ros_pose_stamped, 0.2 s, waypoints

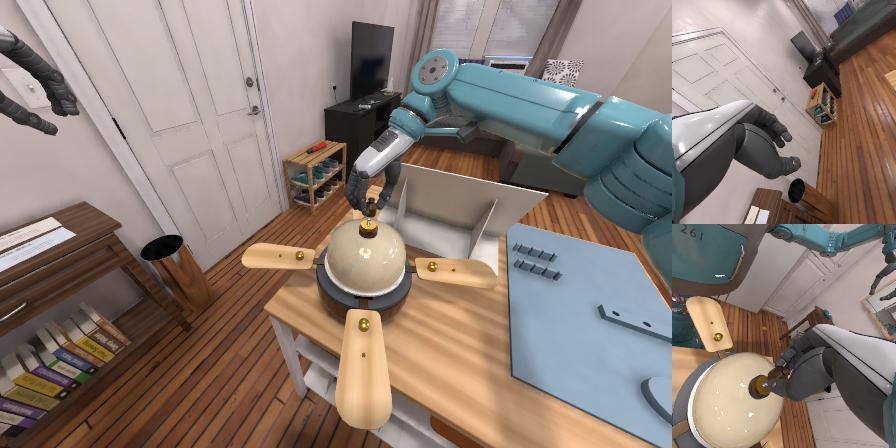R 533 -69 298, 1 0 -100, -41 91 0, 19, tips 16 30 124, 21 63 126, 4 63 125. L 507 388 466, 34 1 -94, -94 -5 -34, 26, tips 15 -26 124, 21 -68 125, 5 -68 125. Base. Head 0 39. Camera 174 0 544, 78 0 -63, 0 -100 0
right_pose: {position: {x: 0.5330, y: -0.0690, z: 0.2985}, orientation: {x: -0.208, y: 0.978, z: 0.002, w: 0.003}}
right_gripper: {position: 0.0185}
right_thumb: {thumb_x: 0.0156, thumb_y: 0.0296, thumb_z: 0.1239}
right_index: {index_x: 0.0213, index_y: 0.0629, index_z: 0.1256}
right_middle: {middle_x: 0.0044, middle_y: 0.0634, middle_z: 0.1248}
left_pose: {position: {x: 0.5070, y: 0.3881, z: 0.4664}, orientation: {x: -0.714, y: 0.678, z: -0.122, w: 0.124}}
left_gripper: {position: 0.0264}
left_thumb: {thumb_x: 0.0151, thumb_y: -0.0263, thumb_z: 0.1242}
left_index: {index_x: 0.0214, index_y: -0.0676, index_z: 0.1250}
left_middle: {middle_x: 0.0046, middle_y: -0.0679, middle_z: 0.1253}
base: {forward: 0.0000, left: 0.0000, turn_left: 0.000}
head: {pan: 0.000, tilt: 0.681}

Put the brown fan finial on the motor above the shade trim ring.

right_pose: {position: {x: 0.5370, y: -0.0710, z: 0.2845}, orientation: {x: -0.208, y: 0.978, z: 0.001, w: -0.015}}
right_gripper: {position: 0.0035}
right_thumb: {thumb_x: 0.0161, thumb_y: 0.0412, thumb_z: 0.1212}
right_index: {index_x: 0.0210, index_y: 0.0539, index_z: 0.1223}
right_middle: {middle_x: 0.0041, middle_y: 0.0599, middle_z: 0.1240}
left_pose: {position: {x: 0.5071, y: 0.3878, z: 0.4658}, orientation: {x: -0.713, y: 0.680, z: -0.119, w: 0.124}}
left_gripper: {position: 0.0262}
left_thumb: {thumb_x: 0.0149, thumb_y: -0.0261, thumb_z: 0.1242}
left_index: {index_x: 0.0214, index_y: -0.0682, index_z: 0.1250}
left_middle: {middle_x: 0.0045, middle_y: -0.0674, middle_z: 0.1252}
base: {forward: 0.0001, left: -0.0001, turn_left: 0.000}
head: {pan: -0.013, tilt: 0.696}
